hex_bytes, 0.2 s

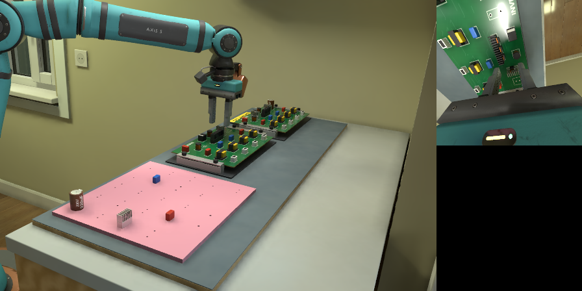R 20 324 1134, 0 100 0, -86 0 50, 38. Camera 409, 2 33 94, 100 -5 0

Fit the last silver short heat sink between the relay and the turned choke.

A3076F7FF7FE7FE9ACA84
